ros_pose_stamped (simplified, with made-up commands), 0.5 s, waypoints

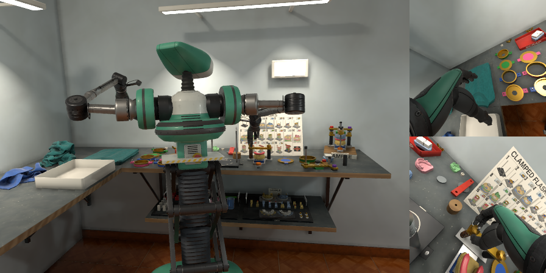R 359 -407 107, 1 0 -100, 99 -17 1, 22, tips 15 29 124, 23 67 126, 6 65 126, -10 41 66, -21 39 59. L 398 332 335, 0 1 -100, -100 -1 0, 96, tips 15 12 123, 21 -106 124, 4 -106 125, -13 -107 122, -28 -104 102. Base. Camera -1461 141 523, 97 -14 -19, -15 -99 -3
right_pose: {position: {x: 0.3590, y: -0.4074, z: 0.1070}, orientation: {x: 0.764, y: 0.645, z: 0.001, w: 0.003}}
right_gripper: {position: 0.0222}
right_thumb: {thumb_x: 0.0152, thumb_y: 0.0287, thumb_z: 0.1241}
right_index: {index_x: 0.0234, index_y: 0.0666, index_z: 0.1255}
right_middle: {middle_x: 0.0063, middle_y: 0.0653, middle_z: 0.1255}
right_ring: {ring_x: -0.0098, ring_y: 0.0405, ring_z: 0.0658}
right_little: {little_x: -0.0213, little_y: 0.0388, little_z: 0.0595}
left_pose: {position: {x: 0.3983, y: 0.3322, z: 0.3355}, orientation: {x: -0.710, y: 0.704, z: 0.006, w: 0.003}}
left_gripper: {position: 0.0960}
left_thumb: {thumb_x: 0.0151, thumb_y: 0.0120, thumb_z: 0.1231}
left_index: {index_x: 0.0211, index_y: -0.1057, index_z: 0.1242}
left_middle: {middle_x: 0.0040, middle_y: -0.1062, middle_z: 0.1253}
left_ring: {ring_x: -0.0125, ring_y: -0.1069, ring_z: 0.1216}
left_little: {little_x: -0.0281, little_y: -0.1044, little_z: 0.1022}
base: {forward: 0.0000, left: 0.0000, turn_left: 0.000}

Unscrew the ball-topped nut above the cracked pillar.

right_pose: {position: {x: 0.3574, y: -0.4081, z: 0.1064}, orientation: {x: 0.626, y: 0.780, z: 0.000, w: -0.001}}
right_gripper: {position: 0.0024}
right_thumb: {thumb_x: 0.0174, thumb_y: 0.0484, thumb_z: 0.1178}
right_index: {index_x: 0.0221, index_y: 0.0534, index_z: 0.1216}
right_middle: {middle_x: 0.0063, middle_y: 0.0563, middle_z: 0.1214}
right_ring: {ring_x: -0.0097, ring_y: 0.0406, ring_z: 0.0616}
right_little: {little_x: -0.0203, little_y: 0.0396, little_z: 0.0556}
left_pose: {position: {x: 0.3980, y: 0.3324, z: 0.3356}, orientation: {x: -0.710, y: 0.704, z: 0.006, w: 0.003}}
base: {forward: -0.0001, left: -0.0001, turn_left: 0.000}
